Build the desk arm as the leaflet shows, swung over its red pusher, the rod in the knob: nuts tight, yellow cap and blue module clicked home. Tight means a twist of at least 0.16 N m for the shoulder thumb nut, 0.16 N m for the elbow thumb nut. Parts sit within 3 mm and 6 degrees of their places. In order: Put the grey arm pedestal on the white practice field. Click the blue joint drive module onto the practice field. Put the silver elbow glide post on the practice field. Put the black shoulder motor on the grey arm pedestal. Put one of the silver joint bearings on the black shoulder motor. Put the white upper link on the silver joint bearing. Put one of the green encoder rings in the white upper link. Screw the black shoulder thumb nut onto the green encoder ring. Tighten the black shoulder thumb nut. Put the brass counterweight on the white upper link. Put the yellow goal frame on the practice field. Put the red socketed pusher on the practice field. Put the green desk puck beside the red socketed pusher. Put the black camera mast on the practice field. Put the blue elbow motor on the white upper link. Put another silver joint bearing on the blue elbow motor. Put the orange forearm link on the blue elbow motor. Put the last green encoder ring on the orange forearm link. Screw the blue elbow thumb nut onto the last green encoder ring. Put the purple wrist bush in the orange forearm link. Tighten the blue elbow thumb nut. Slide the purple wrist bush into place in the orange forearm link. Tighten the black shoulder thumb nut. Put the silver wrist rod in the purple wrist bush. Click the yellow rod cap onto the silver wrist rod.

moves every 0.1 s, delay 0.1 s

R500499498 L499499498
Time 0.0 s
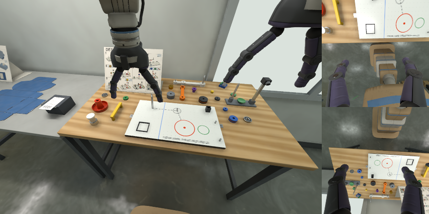C542 R559531303500600500401500514126t500426646i500574647e568474248 L484555320500600500599500486126t500575646i500426647e441487285 E507542

R501504501499496500500 L490500498501500500500
R504512506498490500500 L477502498503500500500e473494497
R506521512497482500500 L458504499506500499500e453489489
R508528516496474500500t500501500i500499500 L441506498508500499500e436490482
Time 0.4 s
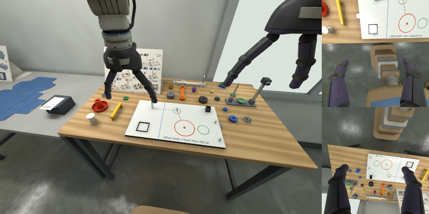C542 R560537306500600497400500500126t500426646i500574647e570476252 L474556320500600505599500486126t500575646i500426647e430484283 E507542

R509531517495469499500t500512500i500488500 L433508495510500498500e429499480
R509531517495466498500e491520528 L430508495511500498500e428508478
R509529516495465497500t500511499i500489499e485530535 L430508496511500499500
R509529514496465497500t500507499i500490499e485529535 L430508497511500499500
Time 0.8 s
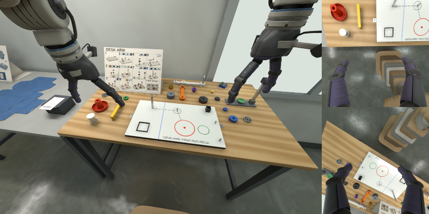C542 R564548313504599490409500459109t500437646i500563647e569481259 L450560320503598518599499486126t500575646i500426647e407485276 E507542

R508528513496465496500t500506500i500489500e488525525 L440507497509500500500
R508526512496465495500t500506500i500488500e490521519 L454505496506500501500
R509525513496465494500t500506500i500488500e490520516 L472502497
R509525514497465494500t500507500i500495500 L489500499501500501500
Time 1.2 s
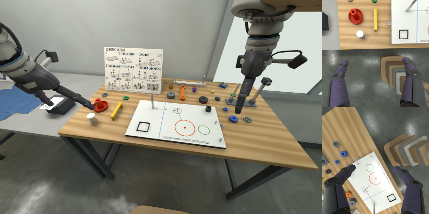C542 R568560319515598488440500420089t500444646i500550647e565491270 L427563320505596529599499485126t500575646i500426647e384495265 E507542

R508524513498466494500t500507500i500495500
R508524511499465494500t500508500i500498500
R508524510500465494500t500500501i500491500
R508525511501464494500t500511500i500476497 L500498498
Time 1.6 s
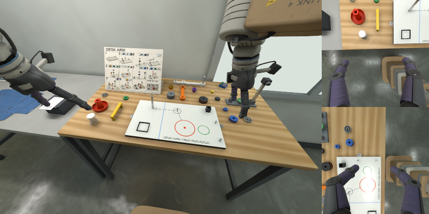C542 R572572326530595497493499400074t500453646i500543647e567495273 L425563320505596529599500486126t500575646i500426647e382496264 E507542

R507525511502464494500t500502500i500501500e516504504
R508524511503465494500t500501499i500503500e523508506
R509525512503465494500t500497500i500513501e528510507
R510526512504465495500t500499500e532513508
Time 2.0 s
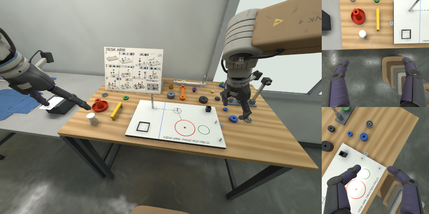C542 R575581331535593514537499407067t500455646i500539646e573496275 L425563320505596529599500486126t500575646i500426647e382496264 E507542

R510528512504465496500e538519508
R511530512505465496500e543526507
R512531514506466496500e546531505
R513532515506467497500e549538502
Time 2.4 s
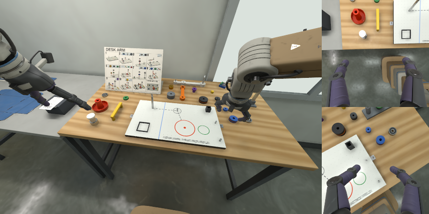C542 R579594337529589535578499437072t500455646i500544647e588504277 L425563320505596529599500486126t500575646i500426647e381496264 E507542

R513529514506471498500e545537498
R511523511505479499500e533529496
R507515507503487500500
R504505502
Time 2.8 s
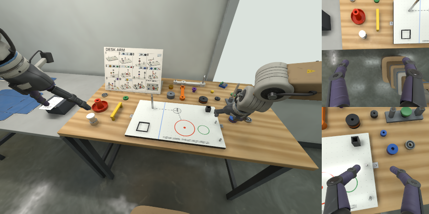C542 R583605343516586549595500469072t500455646i500544647e605517277 L425563320504596529599500486126t500575646i500426647e381497264 E507542

hold
hold
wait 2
L501498498
R500499498 L501497498
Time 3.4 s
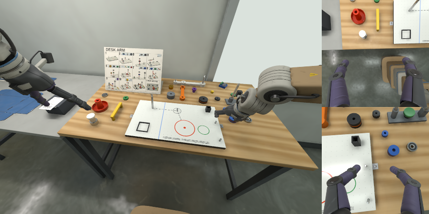C542 R583606344515585550596500472072t500455646i500544647e607519276 L425563320504596529599500486126t500575646i500426647e381496264 E507542

L501496498
hold
hold
R501498499
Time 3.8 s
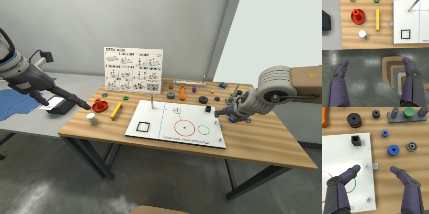C542 R583606344515585550596500471072t500455646i500544647e607519276 L425562320504596529599500486126t500575646i500426647e381496264 E507542

hold
B502497506
B505491516
B509485528
R502500499 B512479539
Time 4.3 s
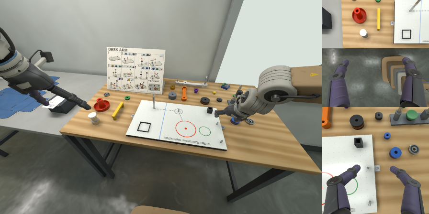C542 R584606344515585550596500471072t500455646i500544647e608519275 L425563320505596529599500486126t500575646i500426647e382496265 E507542

B516474550
B519469558
B522465567
B524462572
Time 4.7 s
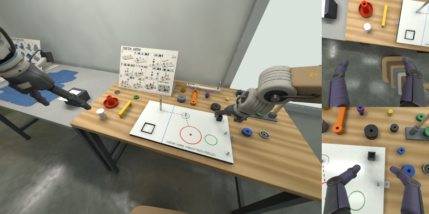C542 R584606344515585550596500471072t500455646i500544647e607519273 L425562320505596529599500486126t500575646i500426647e381496266 E507542

B527459579
B528458581
L501499499 B527458581
B527459580
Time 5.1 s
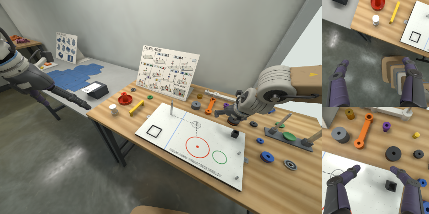C542 R583606344515585550596500471072t500455646i500544647e606519272 L425562320504596529599500486126t500575646i500426647e380496267 E507542

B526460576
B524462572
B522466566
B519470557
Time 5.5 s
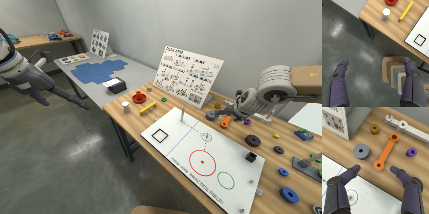C542 R583606344515586550596500471072t500455646i500544647e606519273 L425562320504596529599500486126t500575646i500426647e380496266 E507542

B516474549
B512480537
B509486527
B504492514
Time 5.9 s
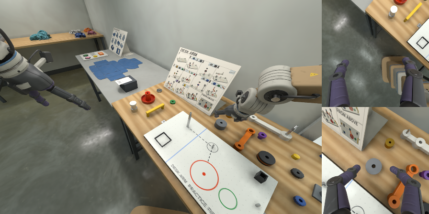C542 R583606344515586550596500471072t500455646i500544647e606519275 L425562320504596529599500486126t500575646i500426647e380496264 E507542

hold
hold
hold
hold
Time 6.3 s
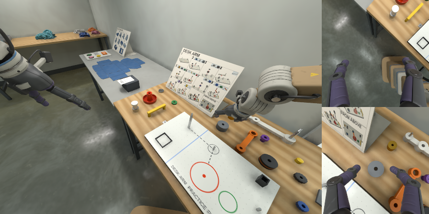C542 R583606344515585550596500471072t500455646i500544647e607519276 L425562320504596529599500486126t500575646i500426647e381496264 E507542

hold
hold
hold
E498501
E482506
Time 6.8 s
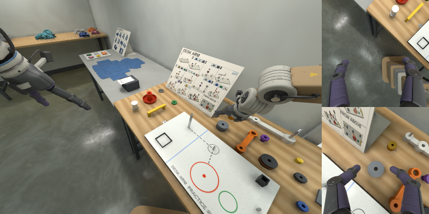C542 R583606344515585550596500471072t500455646i500544647e607519276 L425562320504596529599500486126t500575646i500426647e381496264 E507542

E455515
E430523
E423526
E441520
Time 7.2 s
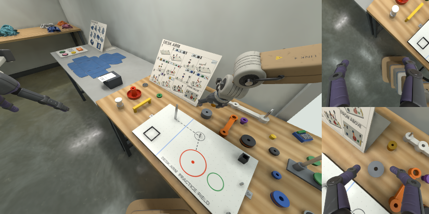C546 R560605358505585552599500490072t500455646i500544647e596517296 L409561304499596530600500504126t500575646i500426647e376495241 E496546

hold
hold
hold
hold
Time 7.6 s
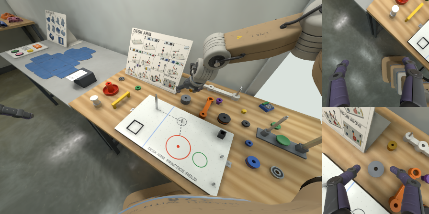C549 R538603366497585552600500506072t500455646i500544647e584516311 L397560289494596529598500520126t500575646i500426647e375493222 E487549

hold
hold
R502510499
R503521499500501500500
R503527500
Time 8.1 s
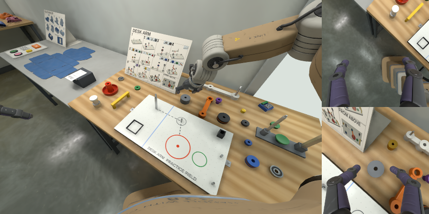C549 R539607366497586552600500506072t500455646i500544647e583517311 L397560289494596529598500520126t500575646i500426647e375493222 E487549

R501527499501501500500
R501521499e498522505
R501514499e501518503
R501506499e500510502
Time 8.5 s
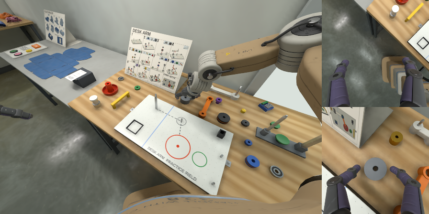C549 R539617366498585552600500504072t500455646i500544647e582525313 L397560289494596529598500520126t500575646i500426647e375493222 E487549

Re500505501
hold
R501499499t500505500i500495500
hold
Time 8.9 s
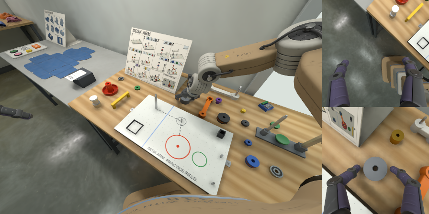C549 R539618366498585552600500504072t500455646i500544647e583528313 L397560289494596529598500520126t500575646i500426647e375493222 E487549

Rt500505500i500495500
Rt500505500i500495500
Rt500505500i500495500
Rt500505500i500495500
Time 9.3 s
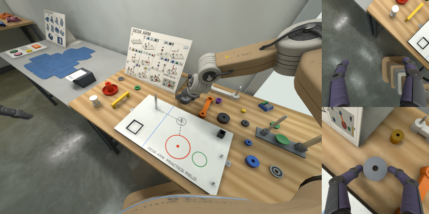C549 R539618366498585552600500504059t500462646i500538647e583528313 L397560289494596529598500520126t500575646i500426647e375493222 E487549

Rt500505500i500495500
Rt500505500i500495500
Rt500501500i500495500
Rt500506499i500491499
Rt500512497i500482496
Rt500518495i500475493
hold
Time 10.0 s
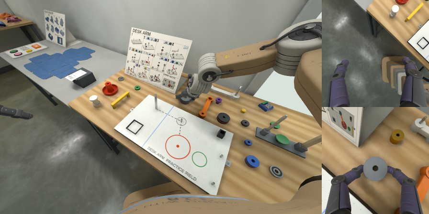C549 R539618366498585552600500504049t500467646i500533647e583528313 L397560289494596529598500520126t500575646i500426647e375493222 E487549

Rt500518495i500474492
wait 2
R500485499
R497471498
R486457494
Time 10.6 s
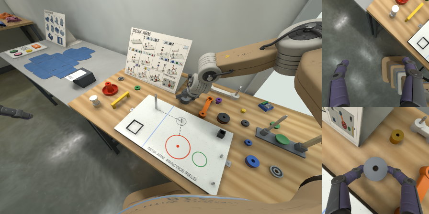C549 R539615366498585553600500504048t500468646i500532647e583524312 L397560289494596529598500520126t500575646i500426647e375493222 E487549

R473450490
R460451486
R452457483499499499500
R447464482
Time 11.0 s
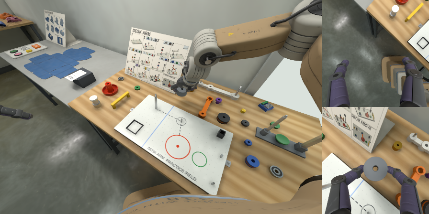C549 R528598363497585553600500505048t500468646i500532647e577516311 L397560289494596529598500520126t500575646i500426647e375493222 E487549

R449470482e451482489
R457477484
R469484488
R483492493e482495493
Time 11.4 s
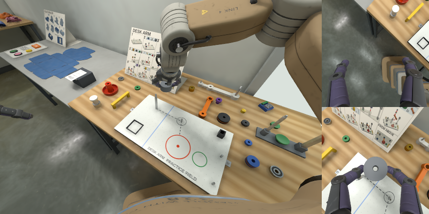C549 R508586356498585552600499505048t500468646i500532647e558508308 L398560289494596529598500520126t500575646i500426647e376493222 E487549

Re493496496
hold
hold
hold
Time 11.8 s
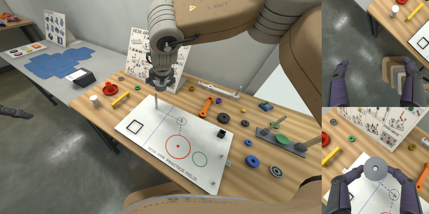C549 R503584355498585552600499505048t500468646i500532647e553506306 L398560289494596529598500520126t500575646i500426647e376493222 E487549

hold
hold
R496499493
R490500487
R487503484e485500495
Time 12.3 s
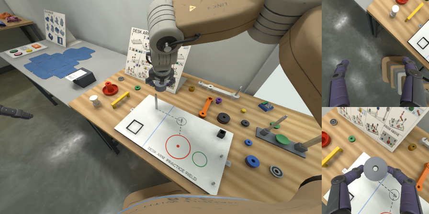C549 R502584354498585552600500505048t500468646i500532647e553506306 L398560289494596529598500520126t500575646i500426647e376493222 E487549

R489506485e485497493
R494508491e490500496
R498509496
R501510498
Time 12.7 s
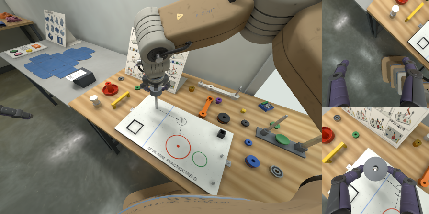C549 R498587349498585552600499505048t500468646i500532647e547505304 L398560289494596529598500520126t500575646i500426647e376493222 E487549

R501510499
R501514499
R501518499
R502523499
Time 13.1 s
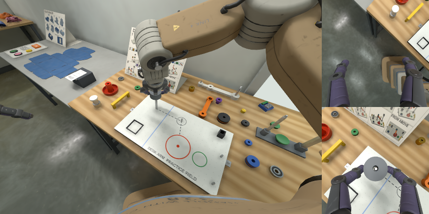C549 R497593349498585552600499505048t500468646i500533647e546510305 L398560289494596529598500520126t500575646i500426647e376493222 E487549

R501527499
R501529499
R501529499
R501526499501499501500
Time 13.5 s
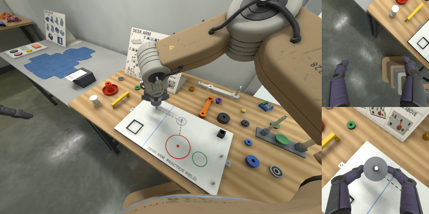C549 R497604349498586552600499505048t500468646i500533647e544516307 L398560289494596529598500520126t500575646i500426647e376493222 E487549

R501521499
R501515499
R501509499
R501503499
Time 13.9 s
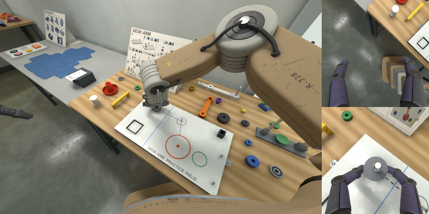C549 R497613349497585552600500506048t500468646i500533647e543523308 L398560289494596529598500520126t500575646i500426647e376493222 E487549

hold
hold
R501500499
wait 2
Rt500509498i500486497
Rt500501500i500499500
Rt500498500i500502500
Rt500496500i500504500
Rt500489500i500509500
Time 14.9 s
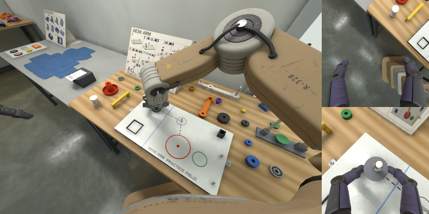C549 R497614349497585553600500506052t500466646i500535647e543523308 L398560290494596529598500520126t500575646i500426647e376493222 E487549

Rt500489500i500511500
Rt500492500i500508500
Ri500503500
hold
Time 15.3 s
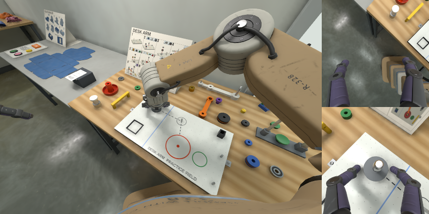C549 R497615349497585552600500506072t500455646i500545647e543524308 L398560289494596529598500520126t500575646i500426647e376493222 E487549

hold
R501492499
R501481499
R502473500499503502500
R504470501499508505500
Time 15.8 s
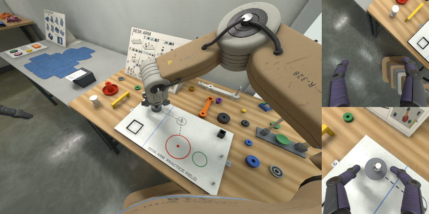C549 R497610349497585552600500506072t500455646i500544647e544521308 L398560289494596529598500520126t500575646i500426647e376493222 E487549

R508469504498515509500
R514466508498520511500
R521467512497522513500t500503500i500497500
R525472514497524515500t500509500i500488499
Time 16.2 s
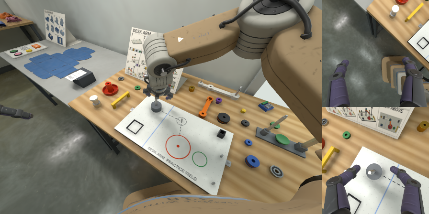C549 R503595352497586551596517478072t500456646i500544647e553513308 L398560289494596529598500520126t500575646i500426647e376493222 E487549

R528479515497525515500t500504500i500495500
R529482515497526515500t500510499i500486498e526493502
R530486513497527515500t500497500i500504500e525492500
R530489512498528516500
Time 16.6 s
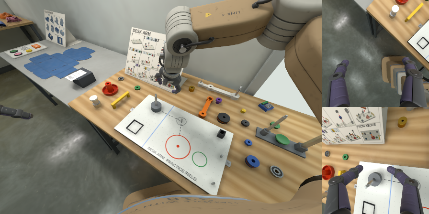C549 R512588358496587549579533449053t500464645i500534646e562510309 L398560289494596529598500520126t500575646i500426647e376493222 E487549

R530491512497529516500i500508501
R530493511497530516500
R529495510497530516500
R529496509497530516500
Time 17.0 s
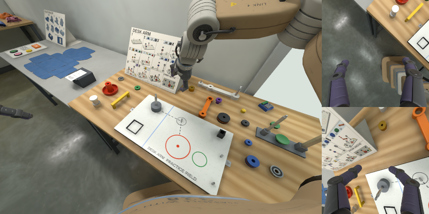C549 R525585363496588547541545421065t500459646i500541647e574510310 L397560289494596529598500520126t500575646i500426647e375493222 E487549

R529496509496531517500e521503499
R529497508496531516500e519499497
R528497507497531516500e519501497
R528498506497531516500
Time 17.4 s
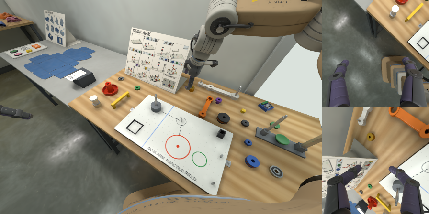C549 R536584367495589545491544411066t500458646i500541647e584511309 L397560289494596529598500520126t500575646i500426647e375493222 E487549

R528499506497530515500
R529499505496529514500
R529500505496529514500
R528501504497528514500
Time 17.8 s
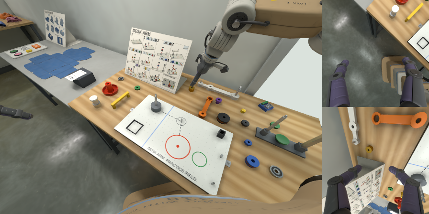C549 R550585369494590542440531426066t500458646i500541647e595515307 L397560289494596529598500520126t500575646i500426647e375493222 E487549

R527501503497528513500
R527501503496527513500
R527501503496527513500
R528501502497527512500
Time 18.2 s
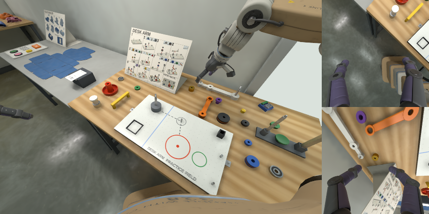C549 R560586371493591540414515452066t500458646i500541647e600518305 L397560289494596529598500520126t500575646i500426647e375493222 E487549

R528501501497527512500e513500493
R528502500496527512500e511497493
R527502500496527512500
R527503500496527512500
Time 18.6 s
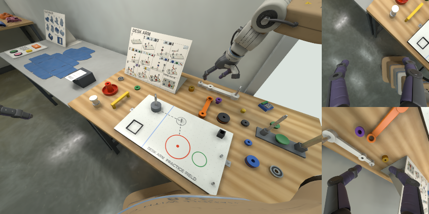C549 R571587372493592538401497489066t500458646i500541647e607518302 L397560289494596529598500520126t500575646i500426647e375493222 E487549

R528503499496528512500e511504494
R528503498496528511500e509501494
R528503498496529511500e509503494
R528503498496530512500
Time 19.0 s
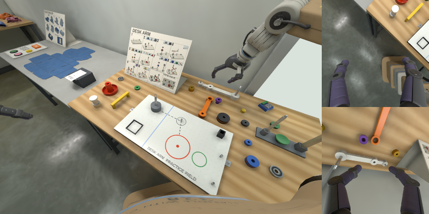C549 R583588371492593536407480531066t500458646i500541647e612520299 L397560289494596529598500520126t500575646i500426647e375493222 E487549

R528503497496531513500
R528504496496532512500
R529504496495532512500
R529504495495532512500
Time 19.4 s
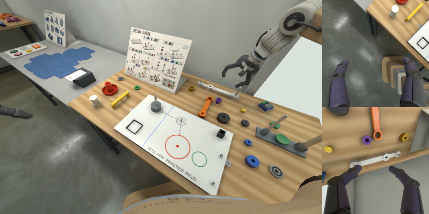C549 R594590370491594534435468569066t500458646i500541647e617523296 L397559289494596529598500520126t500575646i500426647e375493222 E487549

R529505494495532512500
R529505493495533512500e507502494
R529505493495533512500e505498495
R530505493495533511500e505501495
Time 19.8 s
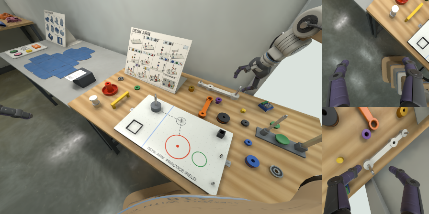C549 R608594368489594532487467594066t500458646i500541647e621525293 L397560289494596529598500520126t500575646i500426647e375493222 E487549

R531505492495532511500
R532506490495532511500
R533506489495532510500
R532507488495531510500
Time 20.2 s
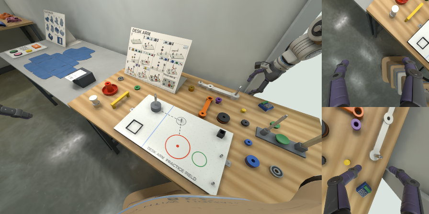C549 R620596365488595530530475592066t500458646i500541647e623527291 L397559289494596529598500520126t500575646i500426647e375493222 E487549

R534507486495532510500
R535507485495531509500
R536508483495530509500
R537509481495529509500e498502503
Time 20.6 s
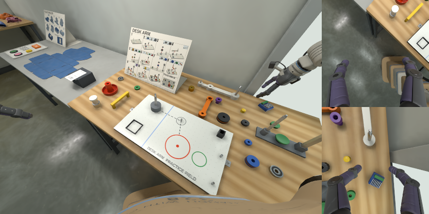C549 R637600358487595528575490566066t500458646i500541647e624530290 L397559289494596529598500520126t500575646i500426647e375493222 E487549

R533508482496525507500e497501502
R525504485497518504500e497502504
R516503489498512502500e495504504
R507500494e497502503
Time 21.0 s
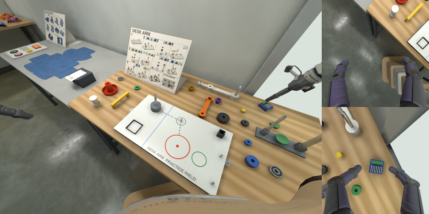C549 R648604352487595527591500542066t500458646i500541647e624531291 L397560290494596529598500520126t500575646i500426647e375493222 E487549

R501499498500501500500e498500502
hold
R498498498
hold
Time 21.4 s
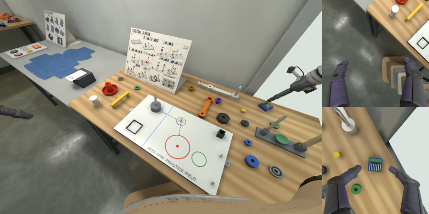C549 R649604352487595527591500541066t500458646i500541647e624531291 L397560290494596529598500520126t500575646i500426647e375493222 E487549

hold
hold
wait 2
R497498498
hold
